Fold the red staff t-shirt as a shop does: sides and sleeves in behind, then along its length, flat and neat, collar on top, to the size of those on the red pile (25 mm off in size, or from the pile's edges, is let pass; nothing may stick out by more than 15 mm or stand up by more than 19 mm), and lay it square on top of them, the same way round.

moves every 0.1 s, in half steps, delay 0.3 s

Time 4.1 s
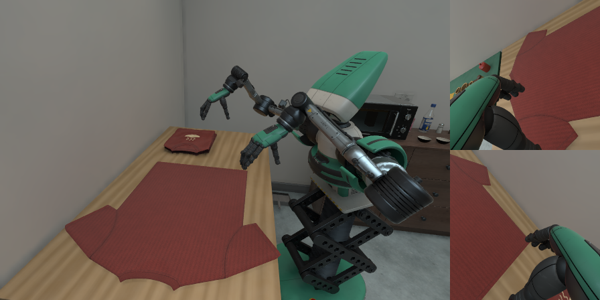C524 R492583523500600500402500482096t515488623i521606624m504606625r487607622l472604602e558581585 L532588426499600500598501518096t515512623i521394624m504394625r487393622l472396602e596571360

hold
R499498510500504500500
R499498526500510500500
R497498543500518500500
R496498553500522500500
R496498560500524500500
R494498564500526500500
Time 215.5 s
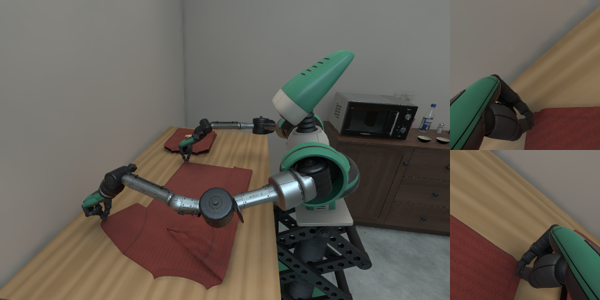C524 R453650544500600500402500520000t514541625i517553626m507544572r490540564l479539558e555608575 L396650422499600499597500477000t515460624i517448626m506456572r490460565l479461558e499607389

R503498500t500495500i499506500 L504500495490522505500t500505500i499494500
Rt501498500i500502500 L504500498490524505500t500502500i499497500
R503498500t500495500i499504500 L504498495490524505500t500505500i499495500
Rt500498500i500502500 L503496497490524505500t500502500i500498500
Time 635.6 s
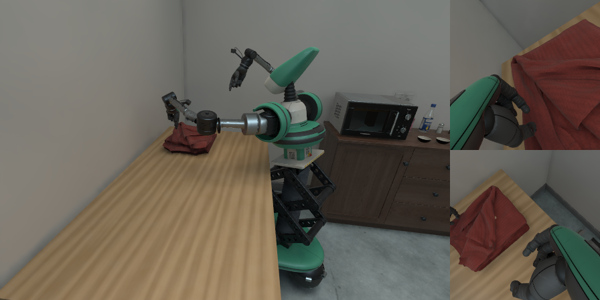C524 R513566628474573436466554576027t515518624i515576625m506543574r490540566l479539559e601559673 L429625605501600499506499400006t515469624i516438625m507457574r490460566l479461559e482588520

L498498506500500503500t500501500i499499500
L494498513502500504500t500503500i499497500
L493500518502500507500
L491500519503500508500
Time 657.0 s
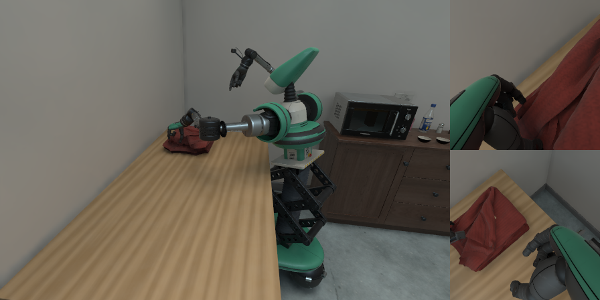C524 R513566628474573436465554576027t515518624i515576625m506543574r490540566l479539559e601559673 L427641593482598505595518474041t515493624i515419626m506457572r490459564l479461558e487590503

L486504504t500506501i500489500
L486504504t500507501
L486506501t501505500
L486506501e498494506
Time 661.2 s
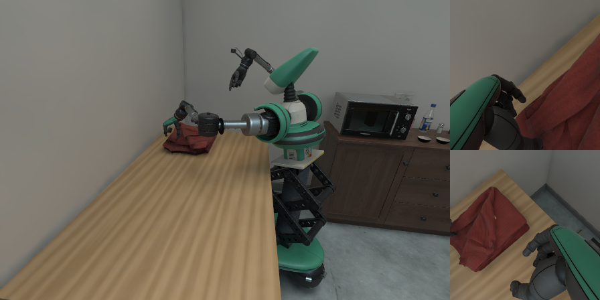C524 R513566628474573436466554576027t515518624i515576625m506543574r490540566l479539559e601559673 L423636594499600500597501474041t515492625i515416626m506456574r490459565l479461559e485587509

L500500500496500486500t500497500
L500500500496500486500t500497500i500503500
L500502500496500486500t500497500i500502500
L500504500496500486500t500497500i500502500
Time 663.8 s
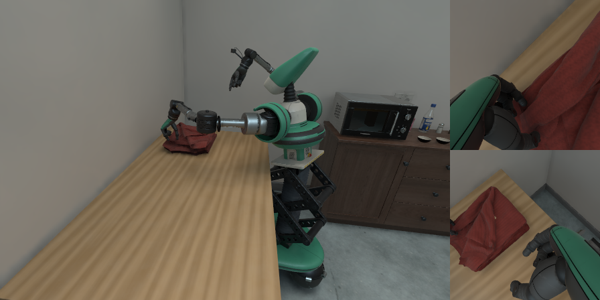C524 R513566628474573436466554576027t515518624i515576625m506543574r490540566l479539559e601559673 L424641593526596493593473476028t515483625i515423625m506457575r490460566l479461559e482587519

Li500499501
hold
hold
Li499498501
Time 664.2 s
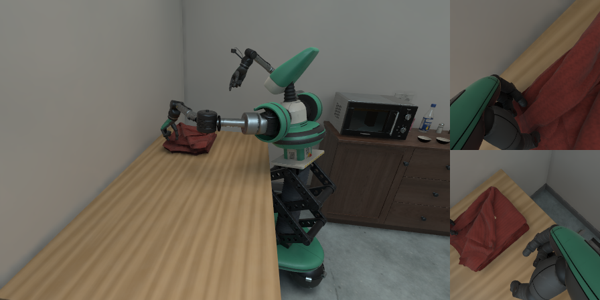C524 R513566628474573436466554576027t515518624i515576625m506543574r490540566l479539559e601559673 L424641593526596493593473476028t515483625i515424625m506457575r490460566l479461559e482587519

Li499498500
hold
L498502499
L497500500i500498500
L494500500i500497500
L492500501
L489500501
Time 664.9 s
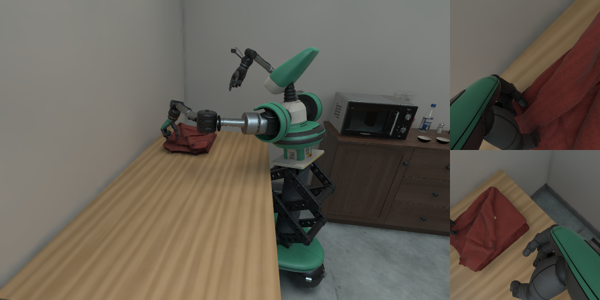C524 R513566628474573436466554576027t515518624i515576625m506543574r490540566l479539559e601559673 L424641593526596493593473475028t515483624i515424626m506457575r490460566l479461559e482587519

L489500501
L490500502
L492500501
L492500501
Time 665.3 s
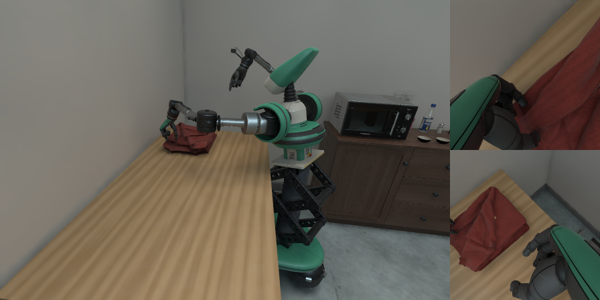C524 R513566628474573436466554576027t515518624i515576625m506543574r490540566l479539559e601559673 L422641593526596493593473476028t515483624i515423625m506457575r490460566l479461559e482587521

L492500501
L494500500
L497500500
hold
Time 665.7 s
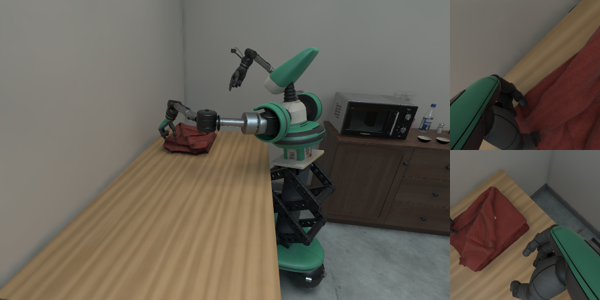C524 R513566628474573436466554576027t515518624i515576625m506543574r490540566l479539559e601559673 L421641594526596493593473476028t515483624i515423625m506457575r490460566l479461559e482587522

hold
L500486500500504503500i499498500
L502472501502508507500
L503466503502512510500i500499500
L503470503504514511500i501501500
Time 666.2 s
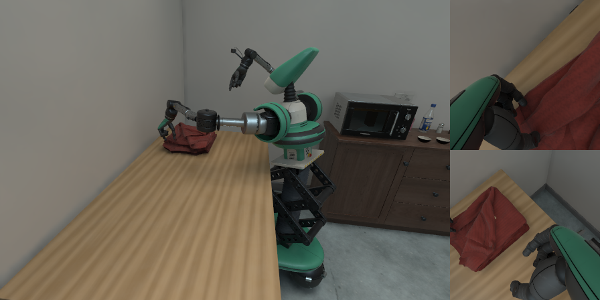C524 R513566628474573436466554576027t515518624i515576625m506543574r490540566l479539559e601559673 L420641594526596493593473476028t515483624i515423625m506457575r490460566l479461559e482587523

L503476505504516511500i501502500
L500484506504516511500i500502500
L502488507503518508500
L502488510503520508500
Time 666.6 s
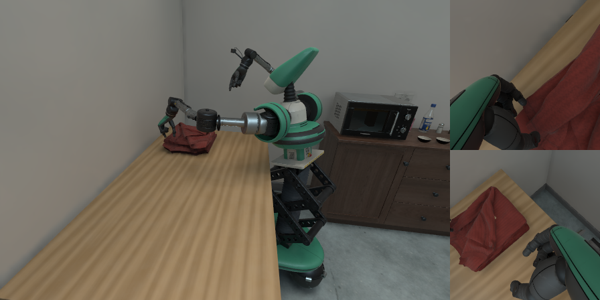C524 R513566628474573436466554576027t515518624i515576625m506543574r490540566l479539559e601559673 L420636594520598493593479468029t515483624i515421625m506457575r490460566l479461559e482585520

L502488510503522508500
L502488513503524508500
L501488514503526505500
L501488517503528505500
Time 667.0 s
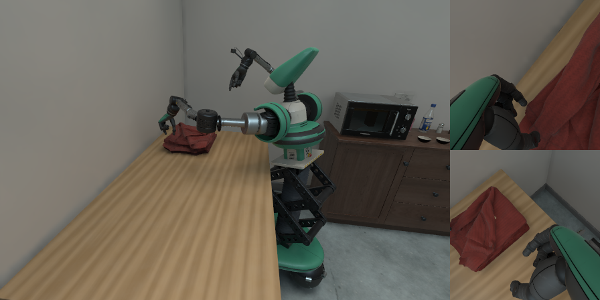C524 R513566628474573436466554576027t515518624i515576625m506543574r490540566l479539559e601559673 L420633596512599493589486456028t515483624i515423625m506457574r490460566l479461559e483585517

L501490517503528505500
L501490520505528504500e500496503
L501492520505530504500e499496507
L500492521506530505500
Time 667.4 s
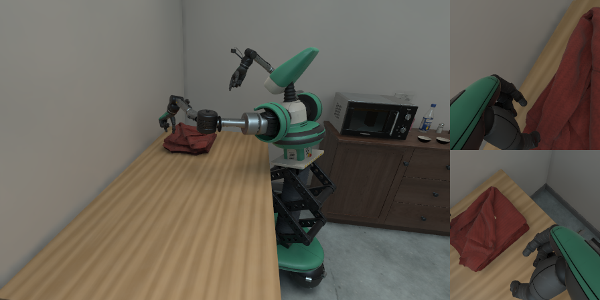C524 R513566628474573436466554576027t515518624i515576625m506543574r490540566l479539559e601559673 L420631599506600493580491441028t515483624i515423625m506457574r490460566l479461559e483586517

L501496520507530504500
L501496520509530502500
L500498521510528504500
L500496521512526505500
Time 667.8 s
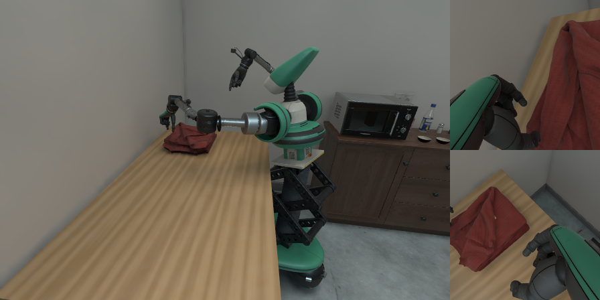C524 R513566628474573436465554576027t515518624i515576625m506543574r490540566l479539559e601558673 L419629603501600495566495425028t515483624i515423625m506457574r490460566l479461559e483585518

L503498521513526503500
L501498520516526503500
L501500520517524505500
L500500518517522505500
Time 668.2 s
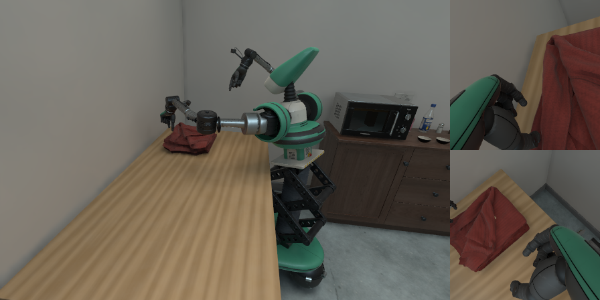C524 R513566628474573436466554576027t515518624i515576625m506543574r490540566l479539559e601559673 L419629607498600501550502413028t515483624i515423625m506457574r490460566l479461559e482588519

L501500520519520503500
L501498520520520504500
L501498520520518504500
L500500518520518504500
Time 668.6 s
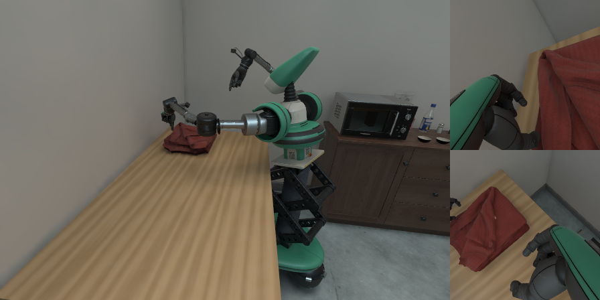C524 R513566628474573436466554576027t515518624i515576625m506543574r490540566l479539559e601559673 L419629612497599512534513407028t515483624i515423625m506457574r490460566l479461559e482591520

L500500518519516503500
L500500518519516503500
L501500520519516503500
L501500517516514503500
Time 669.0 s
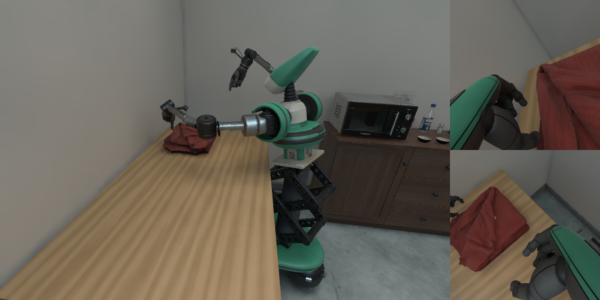C524 R513566628474573436466554576027t515518624i515576625m506543574r490540566l479539559e601559673 L419628617496596526521526406028t515483624i515423625m506457574r490460566l479461559e482595522

L501500514516512503500
L501498514513512503500
L501500514513512503500
L501498514511510502500
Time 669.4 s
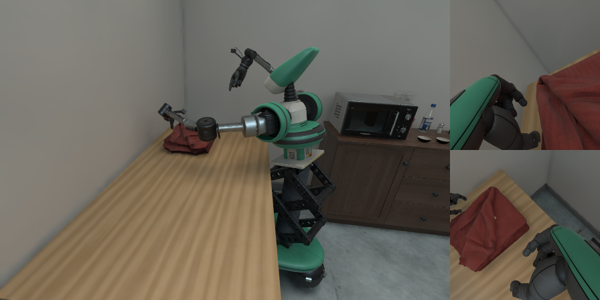C524 R513566628474573436466554576027t515518624i515576625m506543574r490540566l479539559e601559673 L419629621498593538510538408028t515483624i515423625m506457574r490460566l479461559e482598525

hold
hold
L500500500
hold
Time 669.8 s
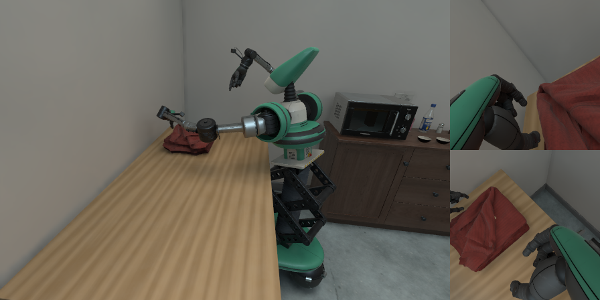C524 R513566628474573436466554576027t515518624i515576625m506543574r490540566l479539559e601559673 L420629624499589546501546411028t515483624i515423625m506457574r490460566l479461559e483601529

L500500500500502500500i500499500
Lt515494500i500492500m500500502r500500501
Lt541472493i502467495m499488532r500502514l500502505
Lt553450477i506449484m497444551r496477546l496494529
Lt538435461i509448476m498400530r492426548l488460544
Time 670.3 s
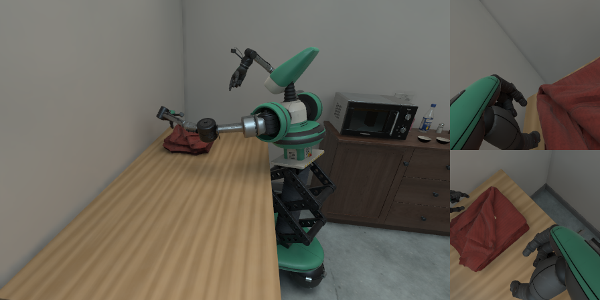C524 R513566628474573436466554576027t515518624i515576625m506543574r490540566l479539559e601559673 L420629624500588547501547412028t515483624i515423625m506457574r490460566l479461559e483601530

Lt506436455i509468480m500401496r492395515l477425526
Lt487457469i506486489l481427502
Lt484478485i504492492m501480484l495454486
Lt490494498m500495495r500490490l501485490
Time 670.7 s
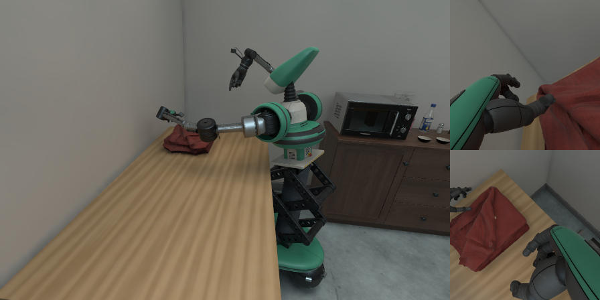C524 R513566628474573436466554576027t515518624i515576625m506543574r490540566l479539559e601559673 L420629624500588547500547412033t570440606i520375613m504408626r487441612l477455588e483601531

L501502498t496498499l502493493
L500510500t498499500l501495494e498498496
L500522503e501502498
L500532503
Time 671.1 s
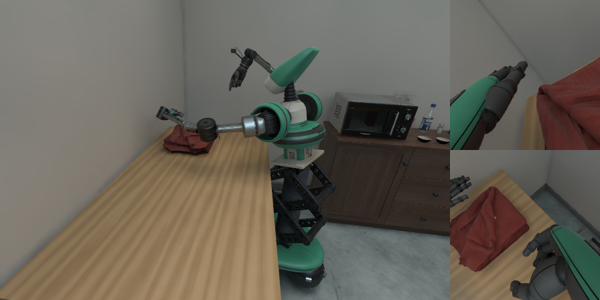C524 R513566628474573436466554576027t515518624i515576625m506543574r490540566l479539559e601559673 L420629624500588547500547412029t558397575i527358598m505348603r482356599l459382591e483601531

L500538503
L500544503t501500500
L502546504
L502544504500498500500
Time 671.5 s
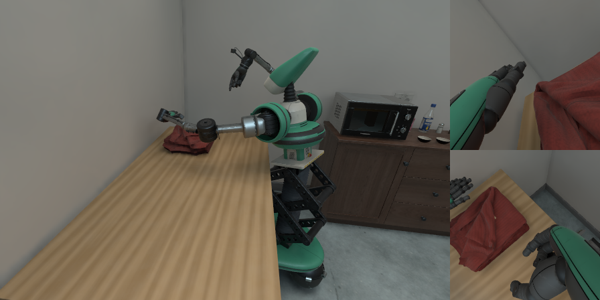C524 R513566628474573436466554576027t515518624i515576625m506543574r490540566l479539559e601559673 L420633625500588547500547412029t556396574i527357597m504347602r482355597l460378585e483602531

L500542503t497499500
L500536503
L500530503
L502518501t501500500
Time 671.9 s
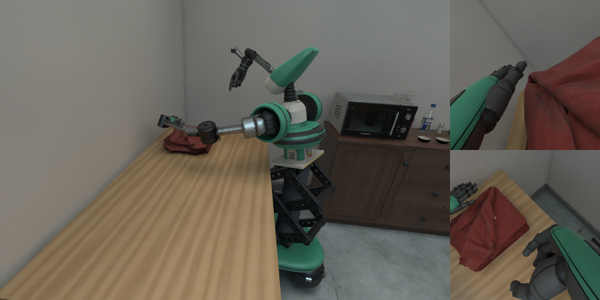C524 R513566628474573436466554576027t515518624i515576625m506543574r490540566l479539559e601559673 L420642625500588547501547412030t557397574i527357597m504347602r482355597l460377585e484606532

Lt501500500
hold
Lt501500500
Lt499500500
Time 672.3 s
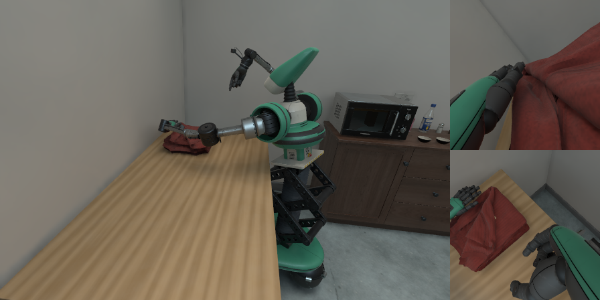C524 R513566628474573436466554576027t515518624i515576625m506543574r490540566l479539559e601559673 L420648626500588547501547412029t555396574i527357597m504347602r482355597l460377585e484609534

L500504500t501501500
L500508500t499500500
L500512500502500501500
L500510500
L500512500
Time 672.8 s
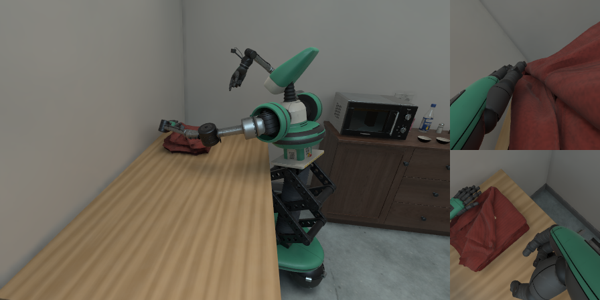C524 R513566628474573436466554576027t515518624i515576625m506543574r490540566l479539559e601559673 L420649626500588547501547412030t557397574i527357597m504347602r482355597l460377585e484609534

L500510500t501500500
L500512500t501500500
L500510500
L500512500t499500500
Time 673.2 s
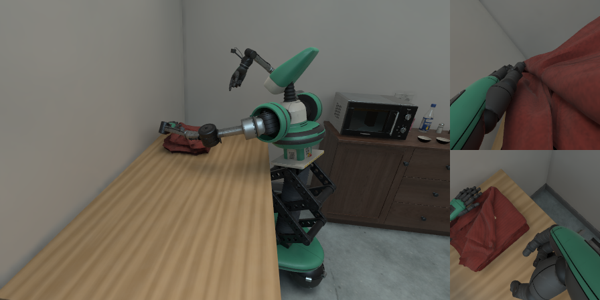C524 R513566628474573436466554576027t515518624i515576625m506543574r490540566l479539559e601559673 L420651626499588547501547412029t555396574i527357597m504347602r482355597l460377585e485610535

L502510501t501500500
L502512501t499500500
L500510500
L498510499
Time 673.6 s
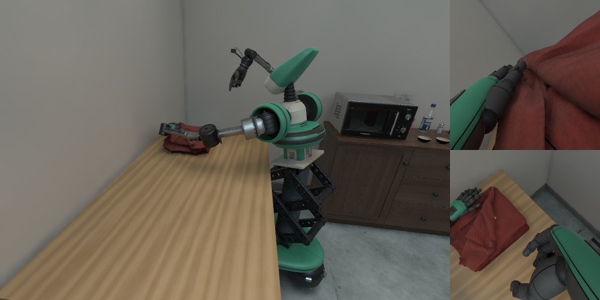C524 R513566628474573436466554576027t515518624i515576625m506543574r490540566l479539559e601559673 L420654626499588547501547412029t556396574i527357597m504347602r482355597l460377585e485611536

L500508500
L500508500
L500508500
L501506498
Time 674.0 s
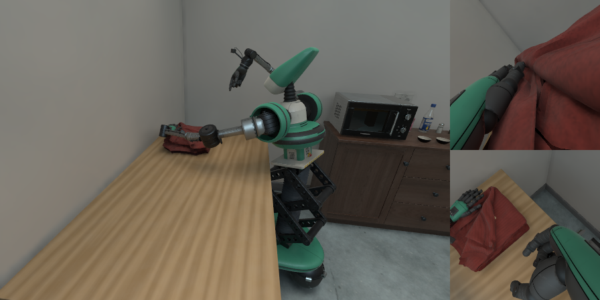C524 R513566628474573436466554576027t515518624i515576625m506543574r490540566l479539559e601559673 L420656626499588547501547412029t555396574i527357597m504347602r482355597l460377585e485612537

L501506498
L500506500
L500506500
hold
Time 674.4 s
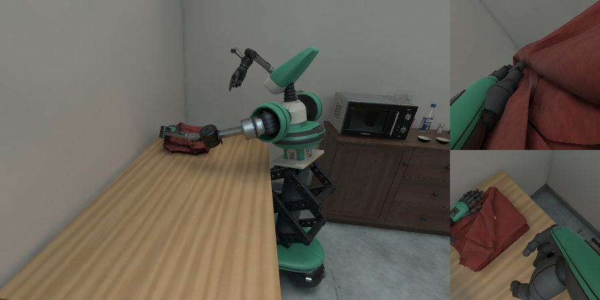C524 R513566628474573436466554576027t515518624i515576625m506543574r490540566l479539559e601559673 L420658626499588547501547412029t555396574i527357597m504347602r482355597l460377585e486612538

L500502500
Lt501500500
L500500500
hold
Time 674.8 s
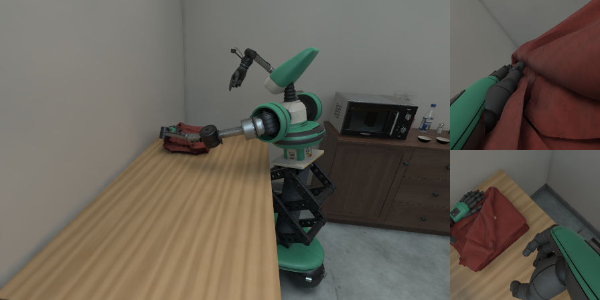C524 R513566628474573436466554576027t515518624i515576625m506543574r490540566l479539559e601559673 L420659626499588547501547412029t555396574i527357597m504347602r482355597l460377585e486613538

hold
hold
Lt499500500
L500502500
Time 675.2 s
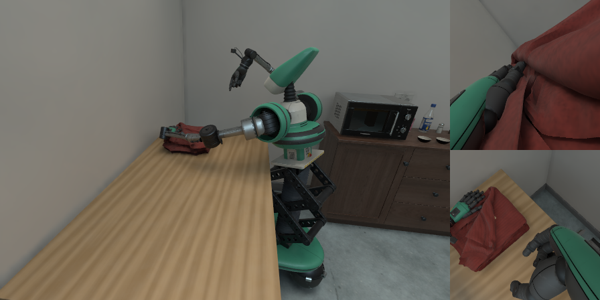C524 R513566628474573436466554576027t515518624i515576625m506543574r490540566l479539559e601559673 L420659626499588547501547412030t556396574i527357597m504347602r482355597l460377585e486613539

L500504500
L500506500
hold
L502504501
hold
L500504500
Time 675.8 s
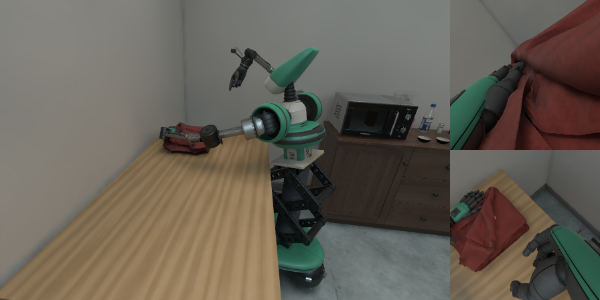C524 R513566628474573436466554576027t515518624i515576625m506543574r490540566l479539559e601559673 L420660626499588547501547412029t555396574i527357597m504347602r482355597l460377585e486613539

L500504500
L500504500
Li499500500
L500504500
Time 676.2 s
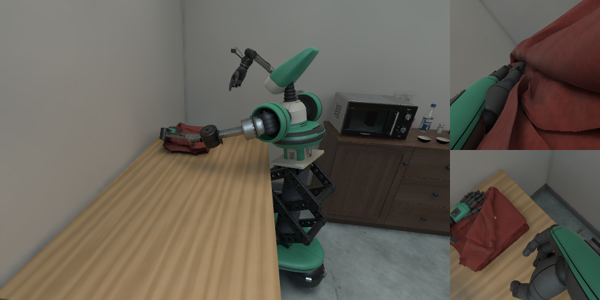C524 R513566628474573436466554576027t515518624i515576625m506543574r490540566l479539559e601559673 L420660626499588547501547412030t555396574i527356597m504347602r482355597l460377585e486613539

Lt501500500
hold
hold
hold
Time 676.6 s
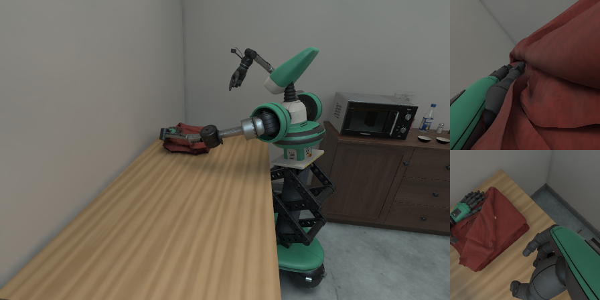C524 R513566628474573436466554576027t515518624i515576625m506543574r490540566l479539559e601559673 L420661626499588547501547412030t555396574i526356596m504347602r482355597l460377585e486613540

Lt499500500i501501501
L500494500
L501484498
L501474498500502500500
L500468497
